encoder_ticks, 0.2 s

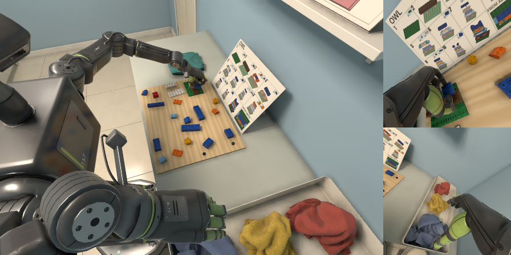R joints 3 124 27 128 -74 64 -128, 370 -261 414, 0 0 -100, 100 0 0, 96, tips 15 -12 123, 21 106 124, 4 106 125, -13 107 122, -28 104 102. L joints 62 71 -83 78 67 -35 29, 529 499 60, 0 -1 -100, -99 -17 0, 16, tips 17 -25 107, 17 -68 107, 7 -45 63, -10 -42 56, -22 -42 51. Torso joints 436. Base. Camera 377 -349 820, 7 59 -80, 99 -16 -3
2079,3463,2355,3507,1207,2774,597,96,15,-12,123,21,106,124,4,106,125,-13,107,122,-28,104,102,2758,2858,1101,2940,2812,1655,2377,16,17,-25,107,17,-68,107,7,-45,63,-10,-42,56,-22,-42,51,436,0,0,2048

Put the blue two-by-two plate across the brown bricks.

2079,3463,2355,3507,1207,2774,597,96,15,-12,123,21,106,124,4,106,125,-13,107,122,-28,104,102,2738,2875,1107,2880,2939,1695,2214,0,18,-38,102,19,-56,102,7,-44,63,-10,-42,56,-22,-42,51,436,0,0,2048
